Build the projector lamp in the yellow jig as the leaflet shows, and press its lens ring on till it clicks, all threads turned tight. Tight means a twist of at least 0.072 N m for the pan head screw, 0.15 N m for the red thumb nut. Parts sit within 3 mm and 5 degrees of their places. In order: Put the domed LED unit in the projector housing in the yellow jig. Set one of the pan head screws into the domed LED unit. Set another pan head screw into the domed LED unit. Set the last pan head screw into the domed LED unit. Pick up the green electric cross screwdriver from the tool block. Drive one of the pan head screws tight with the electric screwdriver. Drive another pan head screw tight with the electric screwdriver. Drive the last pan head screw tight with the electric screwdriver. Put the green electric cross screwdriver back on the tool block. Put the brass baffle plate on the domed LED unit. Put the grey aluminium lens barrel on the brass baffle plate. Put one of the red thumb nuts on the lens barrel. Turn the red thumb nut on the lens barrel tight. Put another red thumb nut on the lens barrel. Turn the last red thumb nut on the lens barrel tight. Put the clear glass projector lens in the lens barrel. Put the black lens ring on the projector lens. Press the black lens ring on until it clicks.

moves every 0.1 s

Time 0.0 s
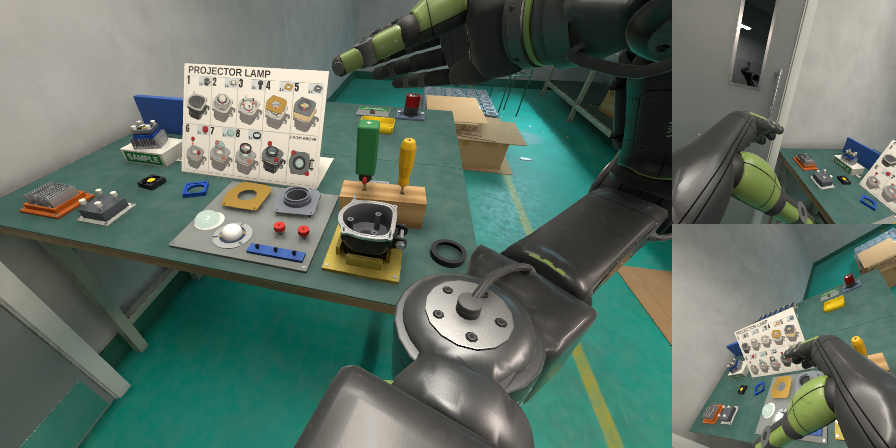C540 R507512329411536527530503595096t515488623i521606624m504606625r487607622l472604602e590546319 L404528268499543590588544480096t515512623i521394624m504394625r487393622l472396602e389569176 E441539

R499499500 L499500500
R499497500 L499498500
R499493499e500493500 L499493500e500493500
R498486499e500486500 L498486499e500486499
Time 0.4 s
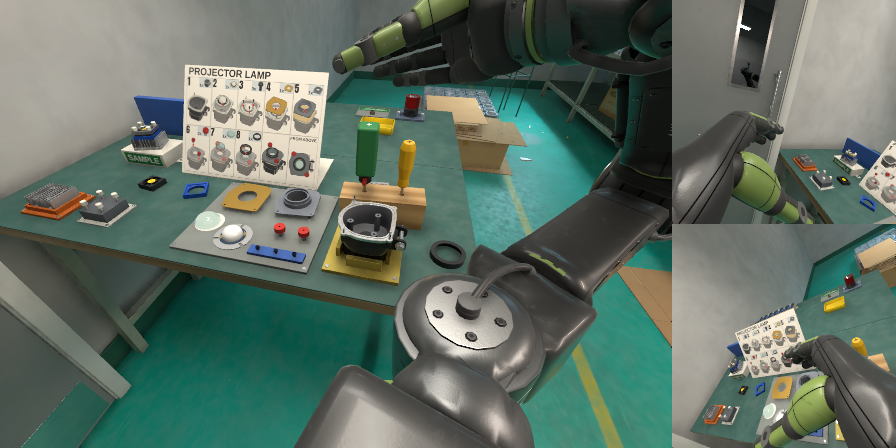C540 R507512329411536527530503595096t515488623i521606624m504606625r487607622l472604602e590547319 L404528268499543590588544480096t515512623i521394624m504394625r487393622l472396602e389570176 E441539

R498480500e500480499 L498480499e500481500
R498475500e501476498 L498476499e499477502
R499475500e501476498 L499475500e499477502
R499477499e500478499 L499477500e500478501
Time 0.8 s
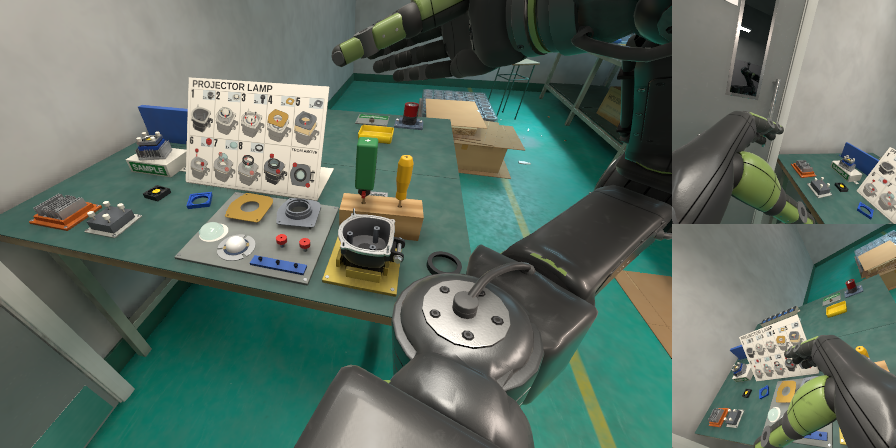C540 R507510329411536527530503595096t515488623i521606624m504606625r487607622l472604602e590546319 L404526268499543590588544480096t515512623i521394624m504394625r487393622l472396602e389569176 E441539

R499478499e500479501 L499479500e500479500
R499479500e499479501 L499480499e500479499
R499479500e500480500 L499480499e500480499
R499479499e500479500 L499479500e500479500
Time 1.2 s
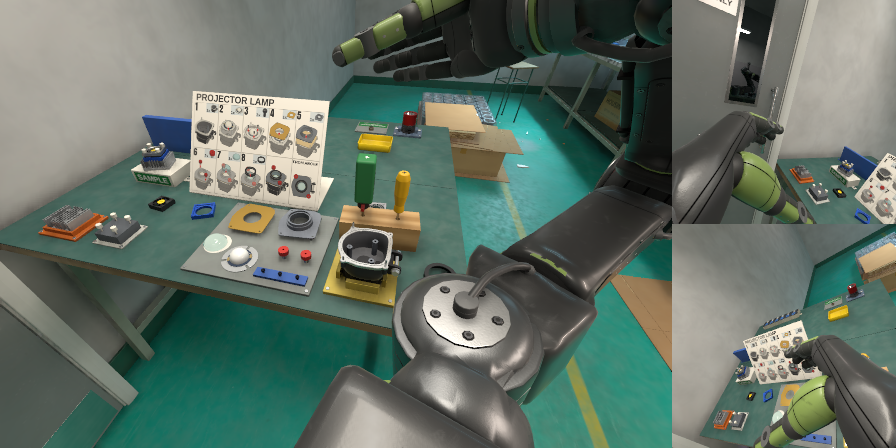C540 R507510329411536527530503595096t515488623i521606624m504606625r487607622l472604602e590546319 L404526268499543590588544480096t515512623i521394624m504394625r487393622l472396602e389569176 E441539

R499478499e500478500 L499478500e500478500
R498477500e500478501 L499478499e500478500
R498478500e500479501 L499479499e500480500
R499477499e500478500 L499478499e500478500
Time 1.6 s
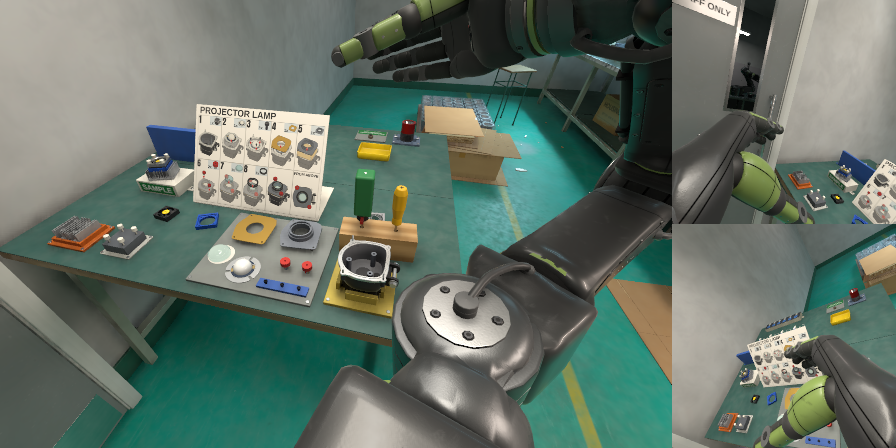C540 R507511329411536527530503595096t515488623i521606624m504606625r487607622l472604602e590546319 L404526268499543590588544480096t515512623i521394624m504394625r487393622l472396602e389569176 E441539

R499478499e500479500 L499479500e500479500
R499483499e499483502 L499484500e501483498
R499490499e499490503 L499490499e501489497
L499496499
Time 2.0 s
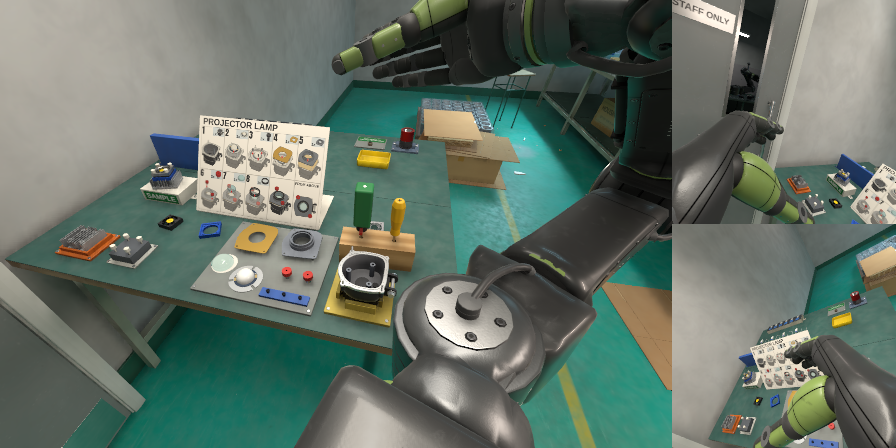C540 R507512329411536527530503595096t515488623i521606624m504606625r487607622l472604602e590546319 L404528268499543590588544480096t515512623i521394624m504394625r487393622l472396602e389569175 E441539

hold
hold
hold
hold
B500500499
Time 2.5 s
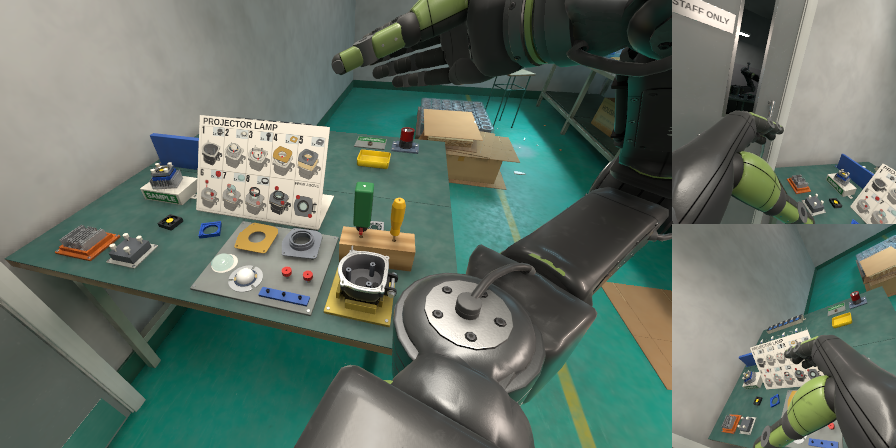C540 R507512329411536527530503595096t515488623i521606624m504606625r487607622l472604602e590546319 L404528268499543590588544480096t515512623i521394624m504394625r487393622l472396602e389569175 E441539

B502502494
B504505486
B506507477
B508510469
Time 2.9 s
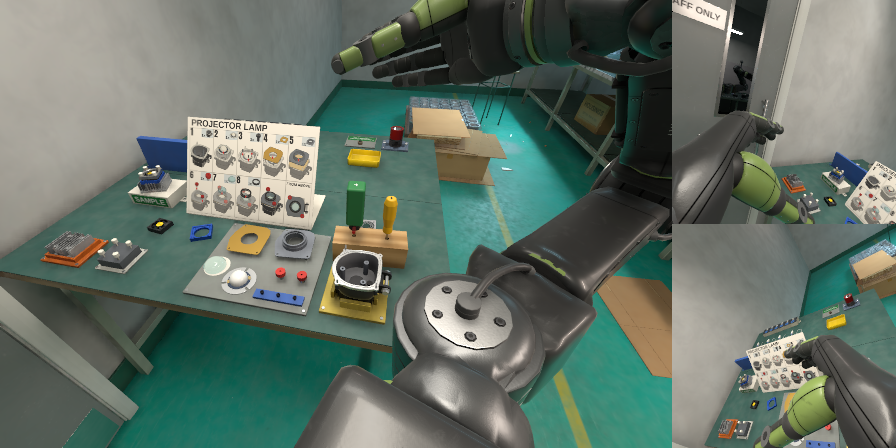C540 R507512329410536527530503595096t515488623i521606624m504606625r487607622l472604602e589546320 L404527268499543590588544480096t515512623i521394624m504394625r487393622l472396602e390569174 E441539

B511512462
B513515455
R498499500 B515517448
B516519441
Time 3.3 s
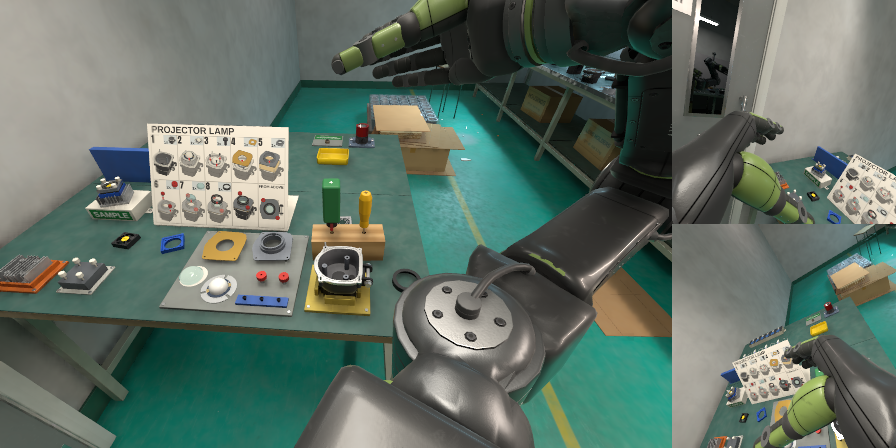C540 R507512329411536527530503595096t515488623i521606624m504606625r487607622l472604602e589546322 L404527268499543590588544480096t515512623i521394624m504394625r487393622l472396602e391569173 E441539

B518520435
B520521430
B521522426
B522524422
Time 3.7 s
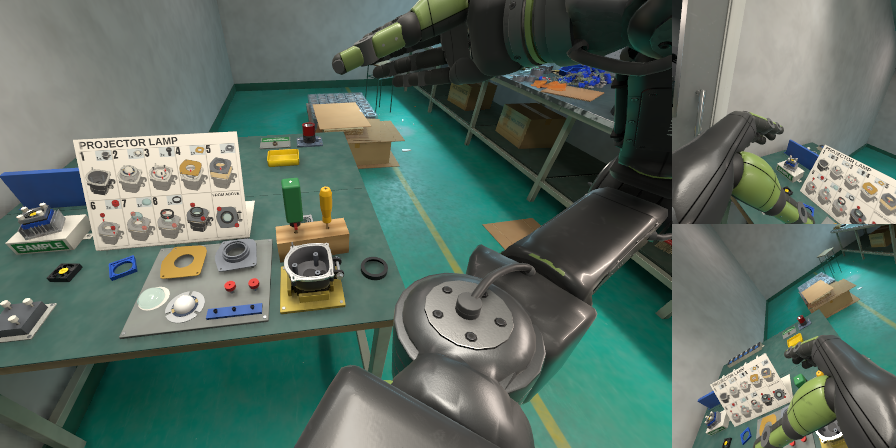C540 R507512329411536527530503595096t515488623i521606624m504606625r487607622l472604602e588546323 L404527268499543590588544480096t515512623i521394624m504394625r487393622l472396602e392569173 E441539

B523525419
B524525418
B524525417
B524526416
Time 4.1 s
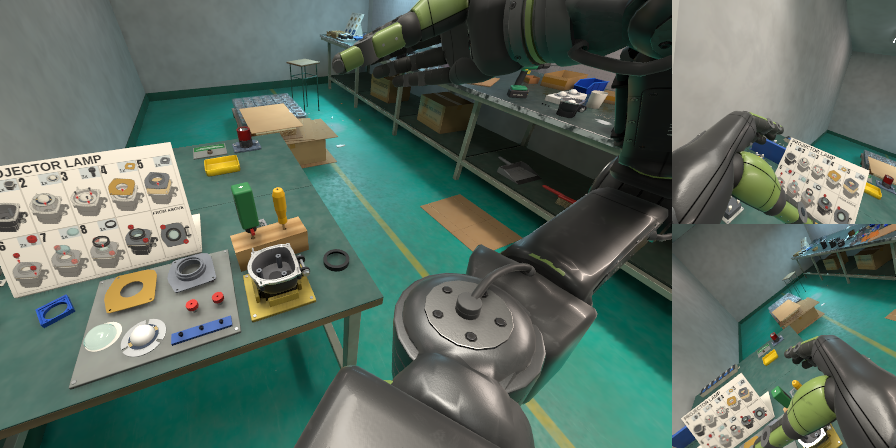C540 R507512329411536527530503595096t515488623i521606624m504606625r487607622l472604602e588546323 L404527268499543590588544480096t515512623i521394624m504394625r487393622l472396602e393569173 E441539

B524526416
B524525419
B523524421
B522523424
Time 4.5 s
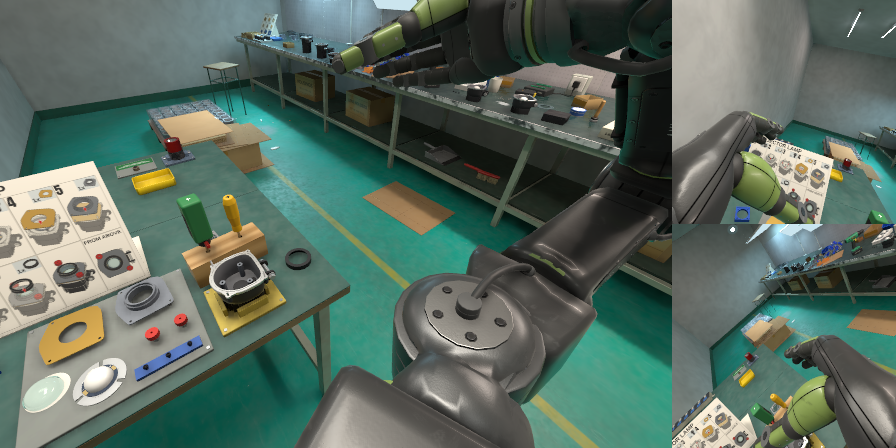C540 R507512329411536527530503595096t515488623i521606624m504606625r487607622l472604602e589546323 L404527268499543590588544480096t515512623i521394624m504394625r487393622l472396602e392569173 E441539

B521522427
B520521432
B518519437
B516517444
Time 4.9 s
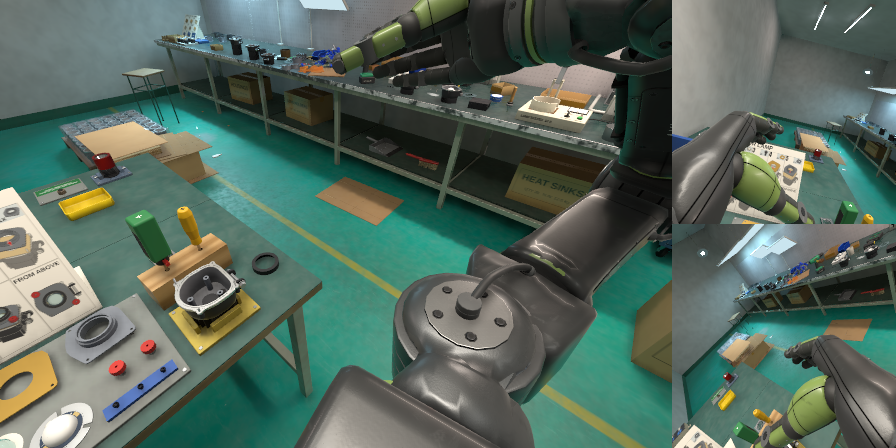C540 R507512329411536527530503595096t515488623i521606624m504606625r487607622l472604602e589546322 L404528268499543590588544480096t515512623i521394624m504394625r487393622l472396602e392569174 E441539

B513516450
B511514457
B510511464
B508509473
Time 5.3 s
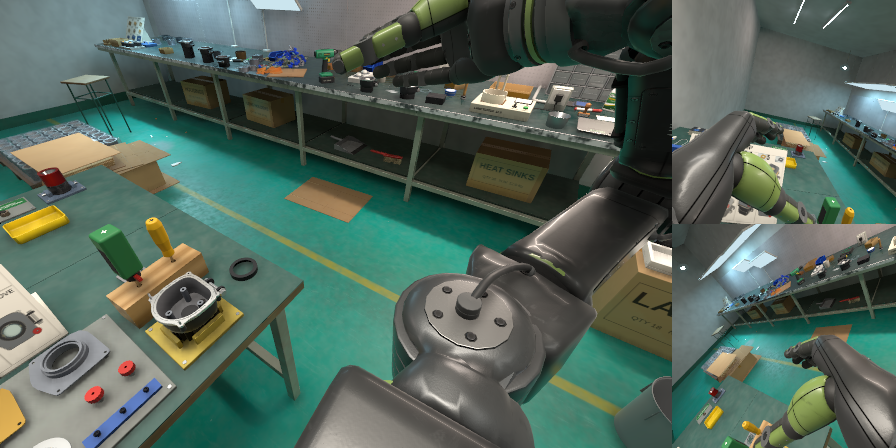C540 R507512329411536527530503595096t515488623i521606624m504606625r487607622l472604602e590546321 L404527268499543590588544480096t515512623i521394624m504394625r487393622l472396602e390569175 E441539

B505506481
B503503489
hold
hold
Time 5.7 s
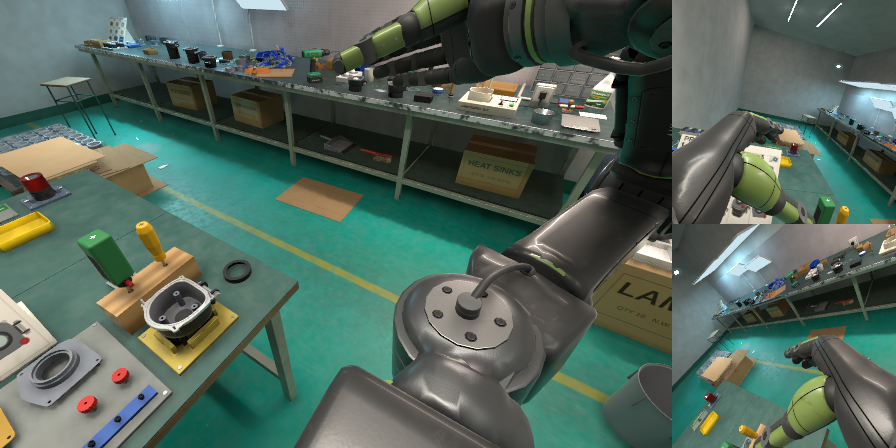C540 R507512329411536527530503595096t515488623i521606624m504606625r487607622l472604602e590546319 L404528268499543590588544480096t515512623i521394624m504394625r487393622l472396602e389569176 E441539

hold
hold
hold
hold
E513502
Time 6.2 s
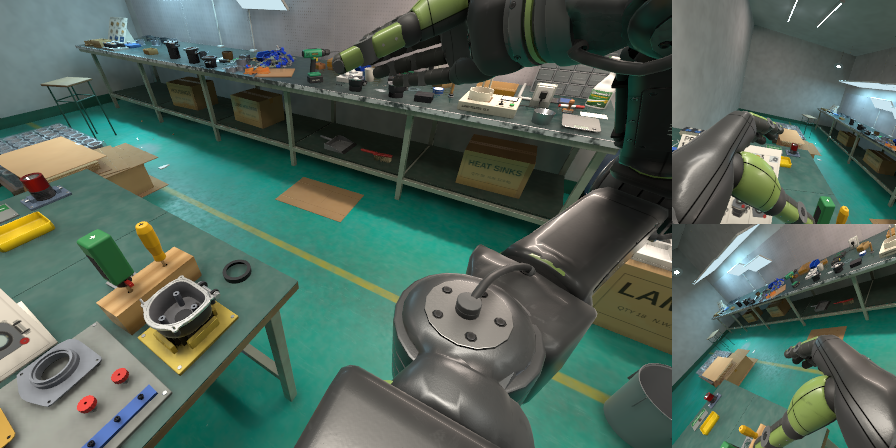C540 R507512329411536527530503595096t515488623i521606624m504606625r487607622l472604602e590546319 L404527268499543590588544480096t515512623i521394624m504394625r487393622l472396602e389569175 E441539

E538507
E572514
E604521
E628526
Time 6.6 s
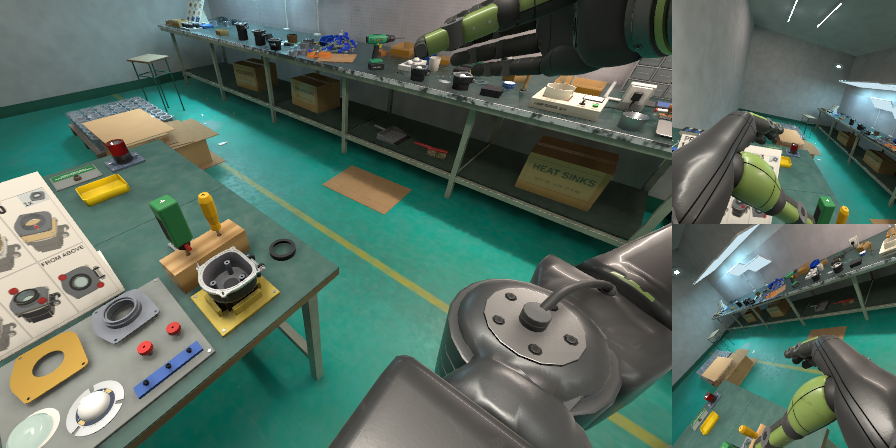C542 R532511325420536547552503585096t515488623i521606624m504606625r487607622l472604602e609545295 L417526290521543588580544459096t515512623i521394624m504394625r487393622l472396602e380568204 E455542

E640528
E637527
E621524
E592518
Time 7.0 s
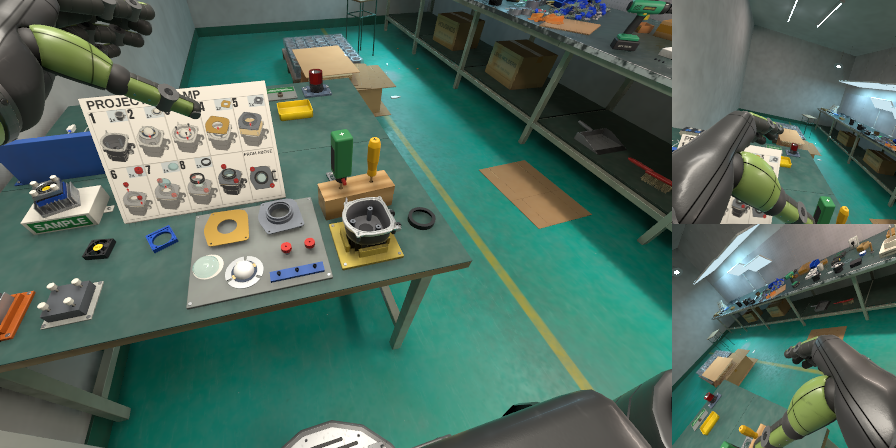C549 R579508293459536584590503543096t515488623i521606624m504606625r487607622l472604602e628543225 L465524327566543562544544422096t515512623i521394624m504394625r487393622l472396602e386566275 E488549

E556511
hold
hold
hold
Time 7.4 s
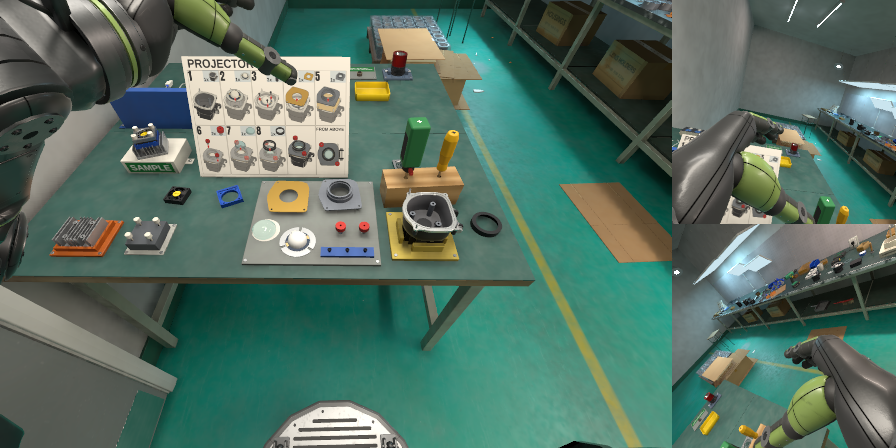C551 R590508277476536590597503525096t515488623i521606624m504606625r487607622l472604602e625542201 L484523332576543548529544415096t515512623i521394624m504394625r487393622l472396602e397565297 E499551

hold
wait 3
Ri499500500m500493500r500499500
Ri497500500m500467494r500480501l501492504
Ri495500500m501444473r501448487l503463506
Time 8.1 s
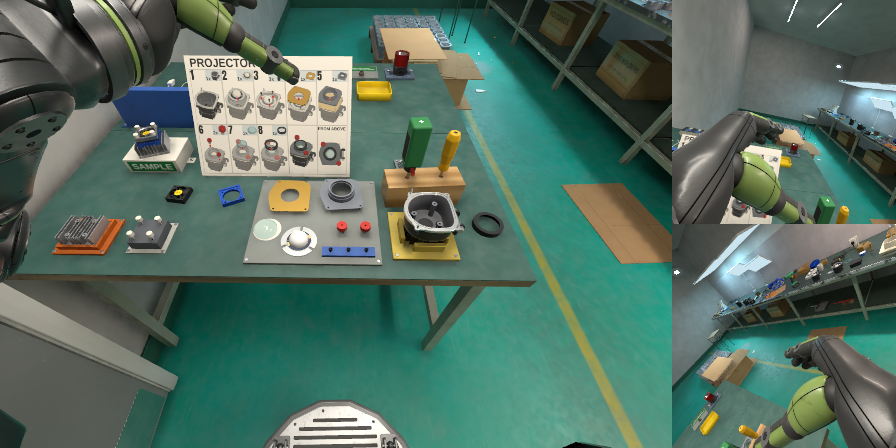C551 R590508276476536590597503525096t515488623i520606624m504595625r487602622l472603603e625542201 L484523332576543548528544415096t515512623i521394624m504394625r487393622l472396602e398565297 E499551

Ri495500500m502449457r502437457l507439486
Rm501472460r502458447l506446460
Rm501492478r502486460l505473455
Rm501498492r501499487l501496473
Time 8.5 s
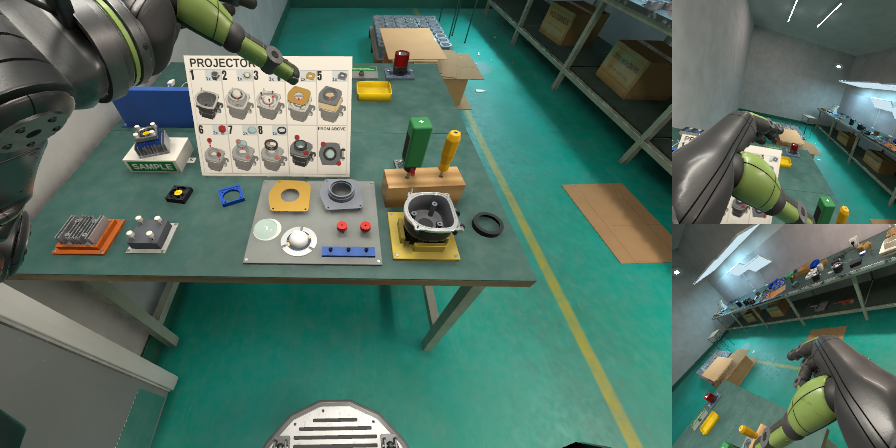C551 R590508276476536590597503525072t515488623i515605624m506544580r490540571l479538572e625542201 L484523332576543548528544415096t515512623i521394624m504394625r487393622l472396602e398565297 E499551

Rm500499495r500500498l500500491
Rm500500496r500500498
Rl500500498
hold
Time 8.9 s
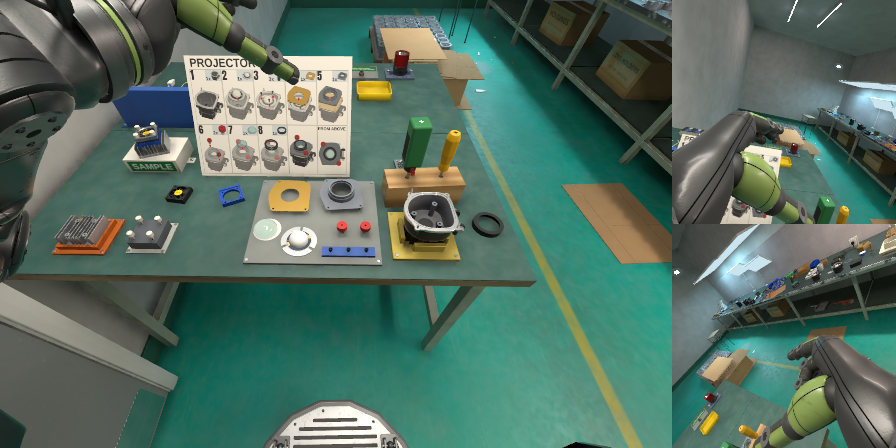C551 R590508276476536590597503525072t515488623i515605624m506544575r490540568l479538562e625542201 L484523332576543548528544415096t515512623i521394624m504394625r487393622l472396602e398565297 E499551

Rr500500498l500500498
Rr500500499l500500498
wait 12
L498505502499501503500
L496511504497502507500
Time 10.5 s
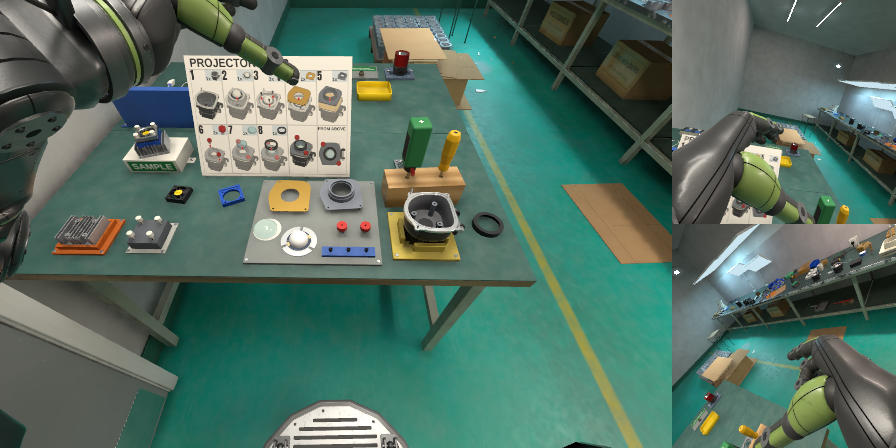C551 R590508276476536590597503525072t515488623i515605624m506544575r490540566l478539560e625542201 L484524332576545547527544414096t515512623i521394624m504394625r487393622l472396602e397565297 E499551

L494518507495503512500
L492524509493504516500
L488531510491505519500
L484536511489506522500
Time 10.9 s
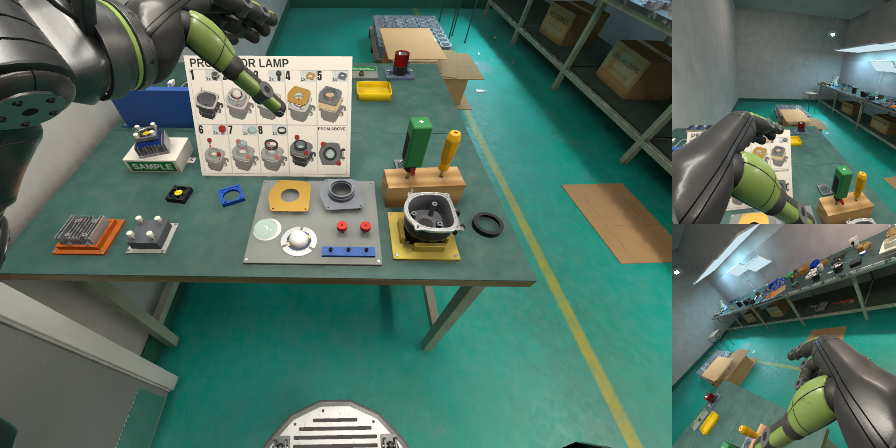C551 R590508276476536590597503525072t515488623i515605624m506544575r490540566l478539560e625542201 L481535336566565538513540409096t515512623i521394624m504394625r487393622l472396602e393564293 E499551

L478539510487508522500
L472539508486509521500
L465539505484511518500
L459536502484512515500
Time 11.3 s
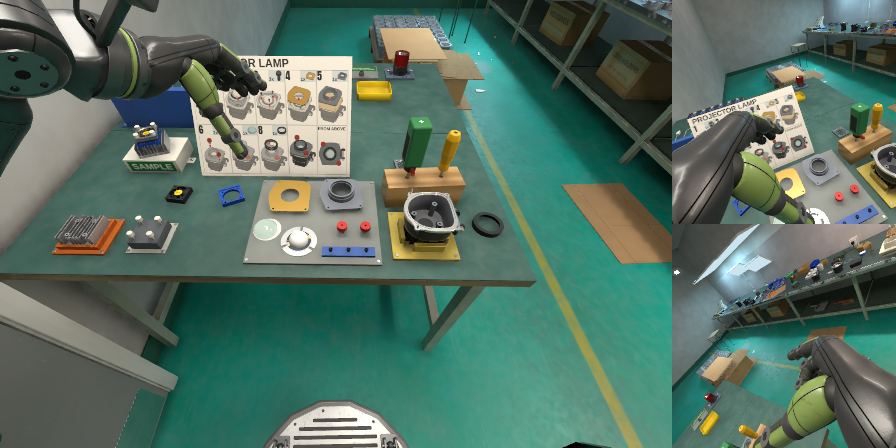C551 R590508276476536590597503525072t515488623i515605624m506544575r490540566l478539560e625542201 L469553338546588514490520403096t515512623i521394624m504394625r487393622l472396602e387563287 E499551

L452531499484512510500
L448525497484512505500
L445518495487511498500
L444511493491509493500
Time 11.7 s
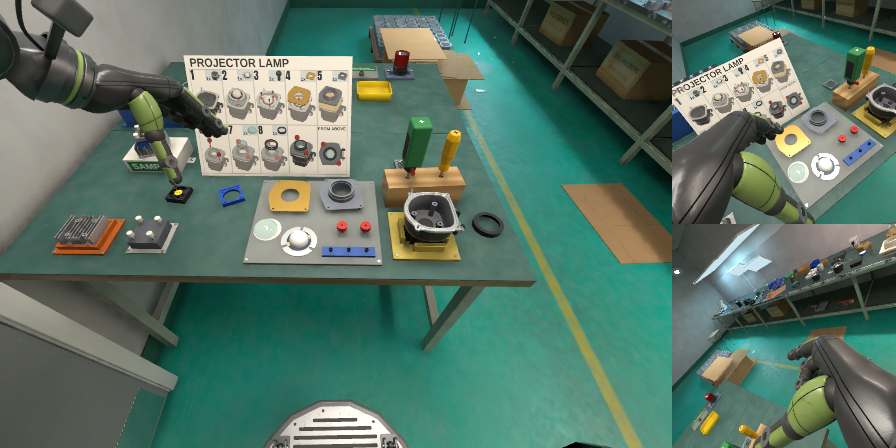C551 R590507276476536590597503525072t515488623i515605624m506544575r490540566l478539560e625542201 L447565336539591486473497404096t515512623i521394624m504394625r487393622l472396602e378565275 E499551

L448505494495507489500
L455500495499504488500
L467499497501502490500
L478499499501501493500
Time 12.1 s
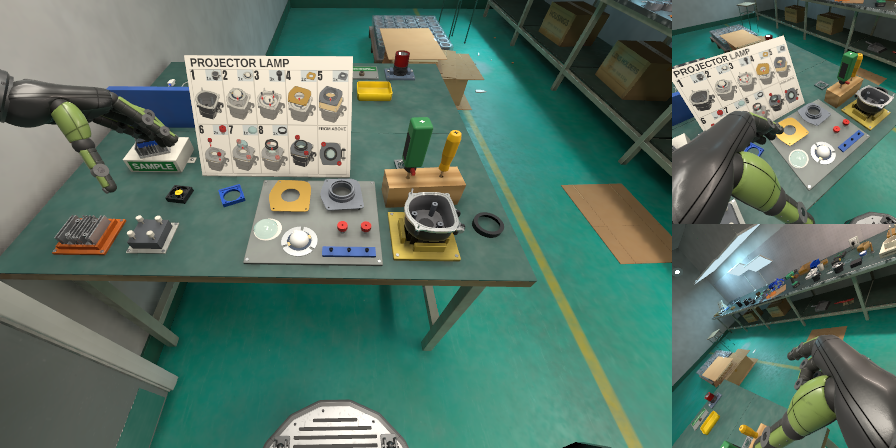C551 R590507276476536590597503525072t515488623i515605624m506544575r490540566l478539560e626542201 L428566334552583480465499406096t515512623i521394624m504394625r487393622l472396602e371565261 E499551

L490499500
hold
hold
L501500501
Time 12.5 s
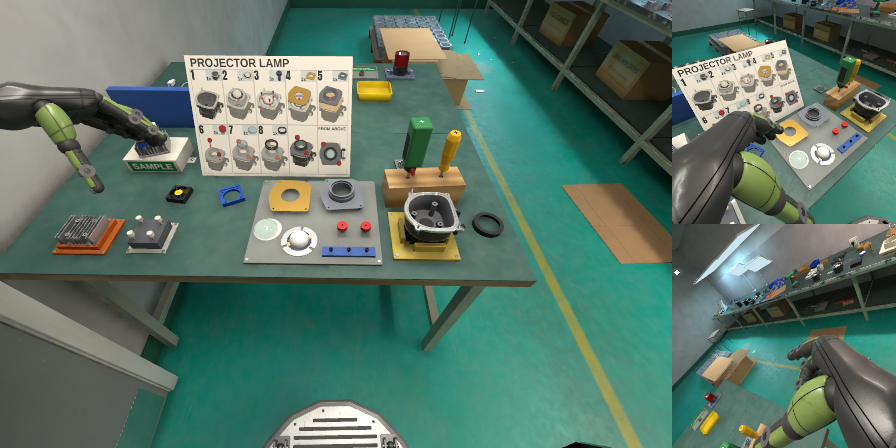C551 R590507276476536590597503525072t515488623i515605624m506544575r490540566l478539560e625542201 L425565334554582480465500406096t515512623i521394624m504394625r487393622l472396602e371565259 E499551

hold
hold
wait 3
R499500502500499501500
R497501504500498503500
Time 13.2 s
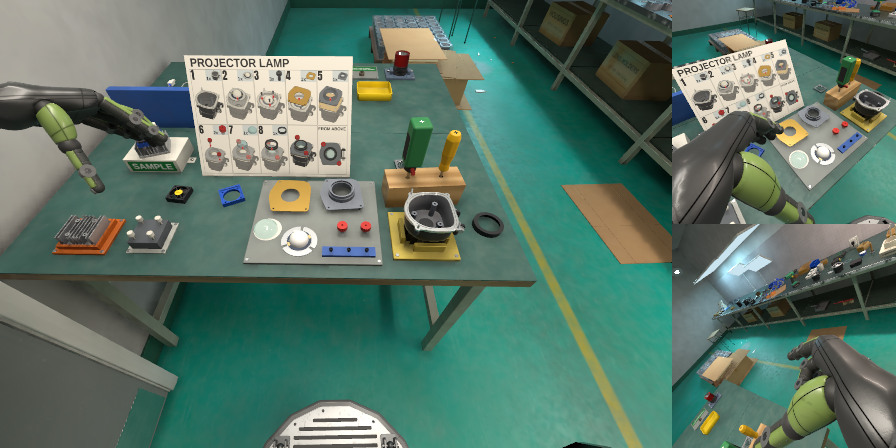C551 R590507277475536590597503525072t515488623i515605624m506544575r490540566l478539560e625542201 L425565334554582480465500406096t515512623i521394624m504394625r487393622l472396602e371565259 E499551

R492502509500495506500
R486503514500491510500e503500508
R481504518499488515500
R475504519498486520500
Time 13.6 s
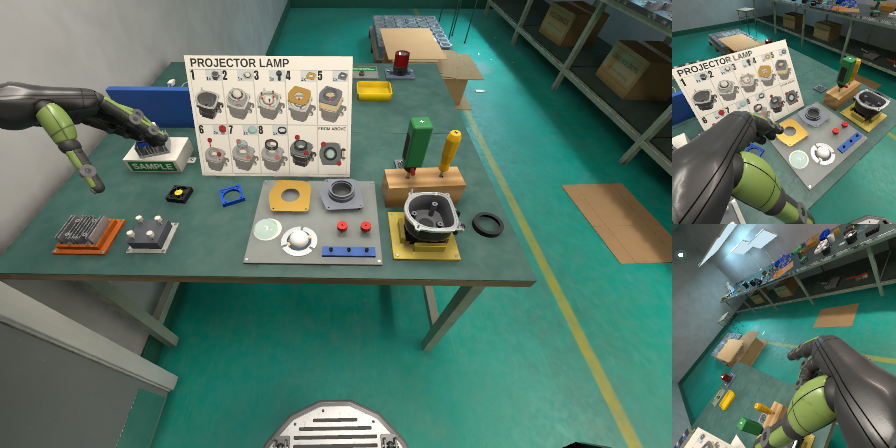C551 R584509282460531586592517536072t515488623i515605624m506544575r490540566l478539560e627542205 L425565334554582480465500406096t515512623i521394624m504394625r487393622l472396602e371565259 E499551

R469505521497483525500e508502523
R463505521495481530500e509505524
R458503519492480534500e509504529
R454501517488479539500e509504534 Le499498499
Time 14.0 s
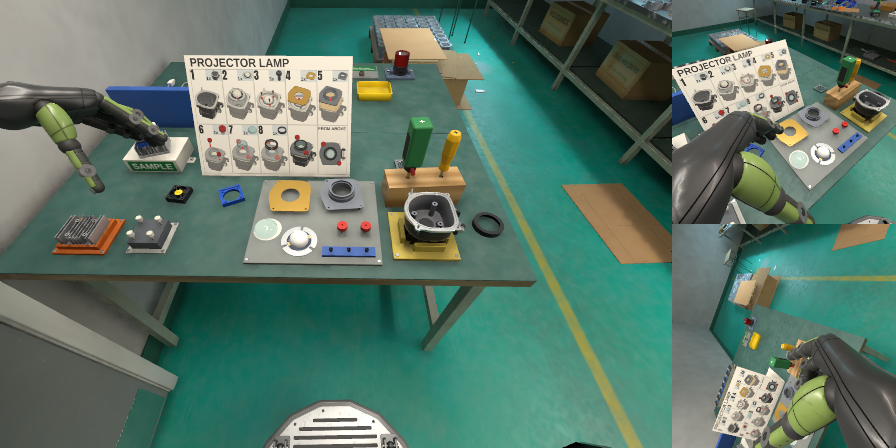C551 R567510290429513569563555555072t515488623i515605624m506544575r490540566l478539560e631543216 L425565334554582480465500406096t515512623i521394624m504394625r487393622l472396602e371565259 E499551

R452498514482479544500e508505537
R451494511476479547500e507506540
R452490509470479550500e504507543
R455487508463480551500e501509545
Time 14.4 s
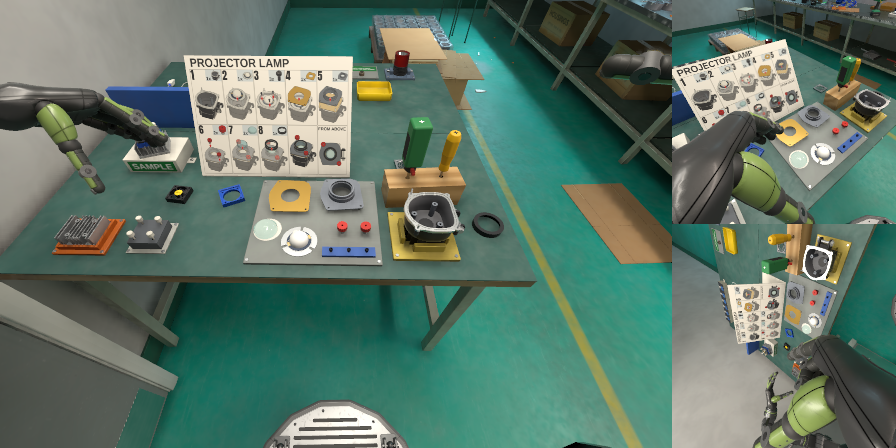C551 R546506294415476546494592538072t515488623i515605624m506544575r490540566l478539560e634545233 L425565334554582480465500406096t515512623i521394624m504394625r487393622l472396602e370564259 E499551

R459484510455480551500e497510547
R463482514447480550500e494510549
R466483519440480548500e490512550
R468487525434480545500e488512551
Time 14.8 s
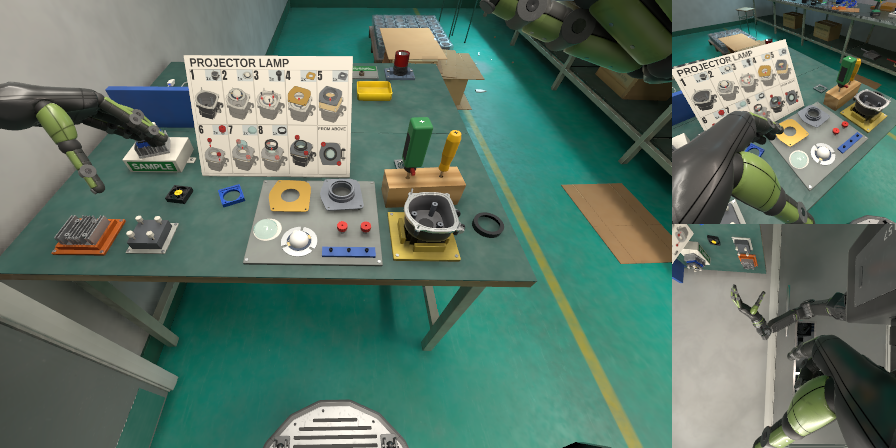C551 R530499301430453553431561462072t515488623i515605624m506544575r490540566l478539560e632550254 L425566334554582480465500406096t515512623i521394624m504394625r487393622l472396602e370564259 E499551

R468494533429480542500e483512550
R467504540425480538500e479514549
R464514544422481533500e476517548
R461522545424484529500
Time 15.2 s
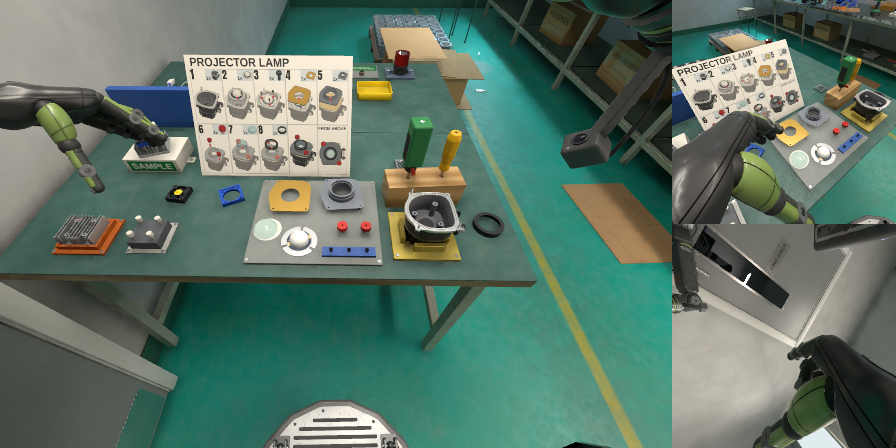C551 R516501318430486570442452433072t515488623i515605624m506544575r490540566l478539560e623555275 L425565334554582480465500406096t515512623i521394624m504394625r487393622l472396602e371564259 E499551

R462525544431489525500
R466527542439495520500
R469530540444500516500e473500530
R470536536448503513500e473497527
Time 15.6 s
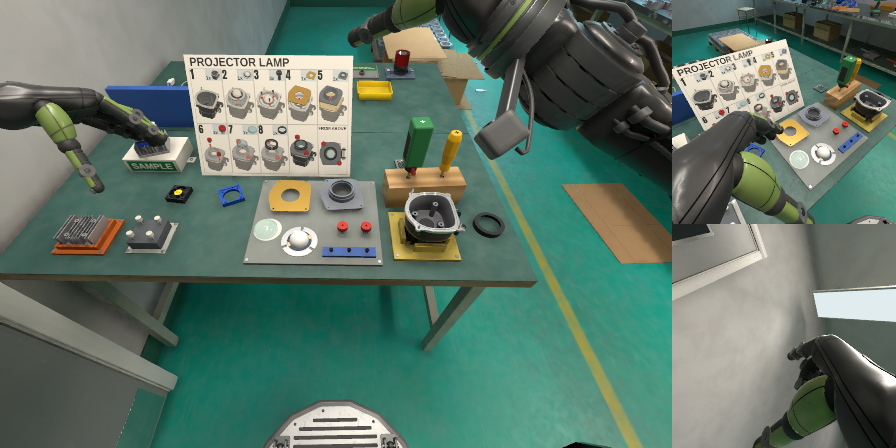C551 R500515337422524557472404503072t515488623i515605624m506544575r490540566l478539560e611558290 L426566334554582480465500406096t515512623i521394624m504394625r487393622l472396602e371564258 E499551

R470542531451506511500e471497526
R471548525453508508500e472499524
R474552519456509505500e473498521
R478553512460511502500e472496519
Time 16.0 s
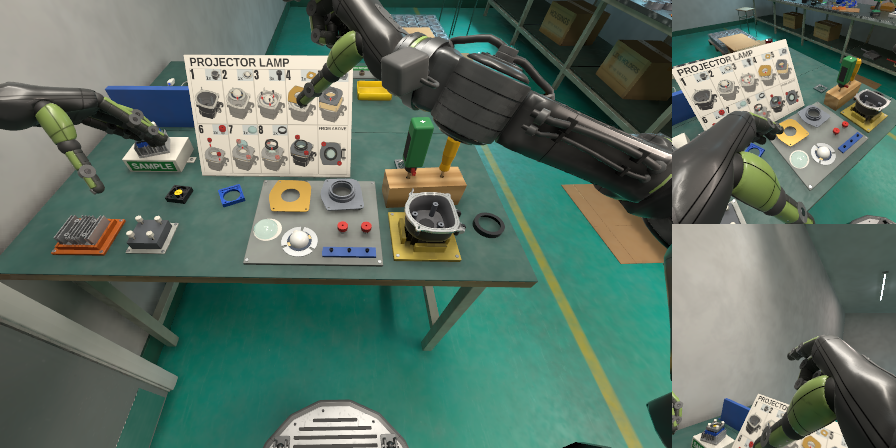C551 R487536348421548539488427567072t515488623i515605624m506544575r490540566l478539560e600557300 L426566333554582480465500406096t515512623i521394624m504394625r487393622l472396602e371564258 E499551

R482553506464513499500e473494517
R486552501468514498500e473493515
R490548497472514496500e476493513
R494545495476514495500e478495511
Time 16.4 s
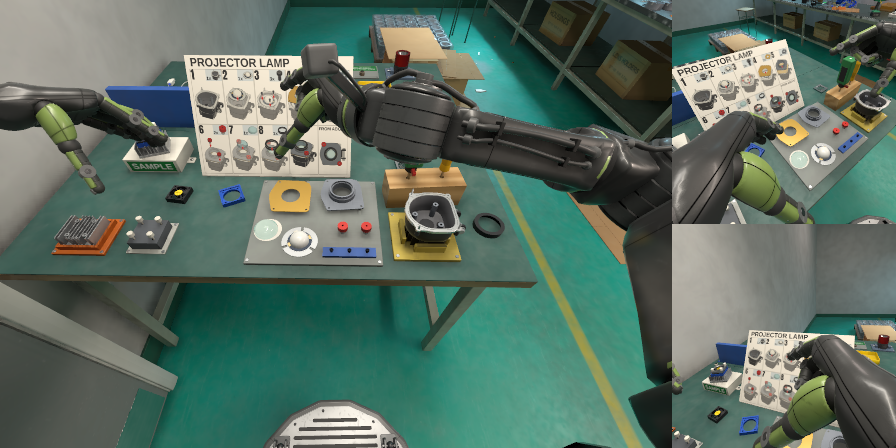C551 R481560349429565525503467595072t515488623i515605624m506544575r490540566l478539560e589555307 L426566333554582480465500406096t515512623i521394624m504394625r487393622l472396602e371564258 E499551

R497539493480513494500e480496509
R500533492484512494500e481495508 Le500500500
R502529492487511494500e482495507
R503524492489510494500e485497505 Le500503501
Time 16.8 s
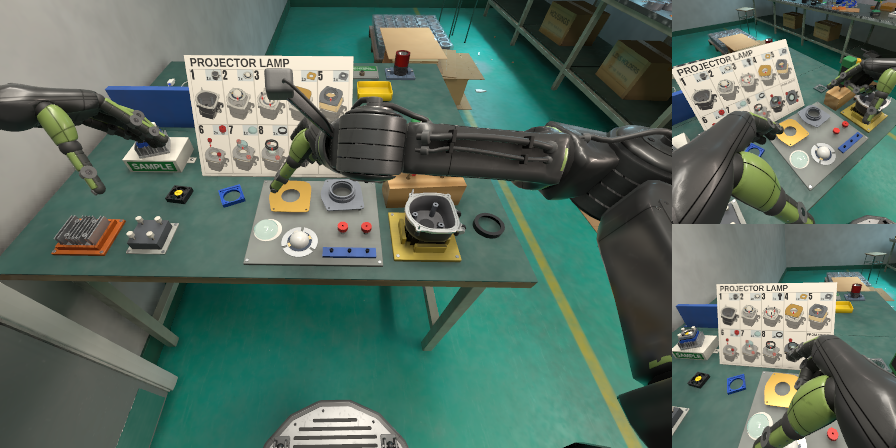C551 R480576346438576519520492598072t515488623i515605624m506544575r490540566l478539560e581553310 L426565333554582480465500406096t515512623i521394624m504394625r487393622l472396602e371564258 E499551

R504516493492508495500e487496504
R504511494494506496500e490496503
R503510495496504497500
R502503497498502499500 L501498499
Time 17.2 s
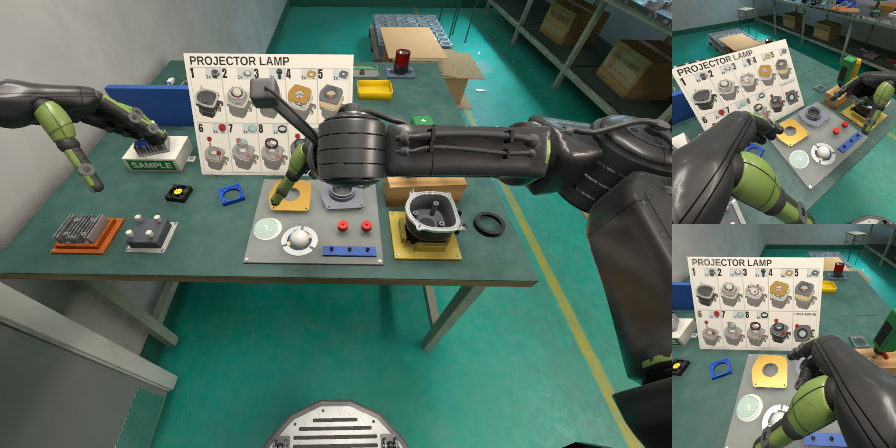C551 R482582344445582517529500596072t515488623i515605624m506544575r490540566l478539560e577552311 L426565333554582480465500406096t515512623i521394624m504394625r487393622l472396602e371564258 E499551

hold
hold
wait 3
R502498499
hold
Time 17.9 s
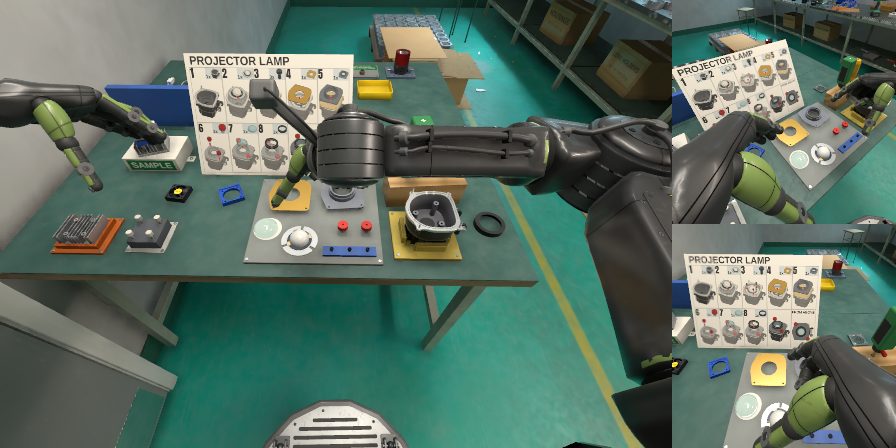C551 R482582344445582517529500596072t515488623i515605624m506544575r490540566l478539560e577552311 L426565333554582480465500406096t515512623i521394624m504394625r487393622l472396602e371564258 E499551

hold
hold
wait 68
R501507499t500510502i500484502
R500517501t500512502i500483502
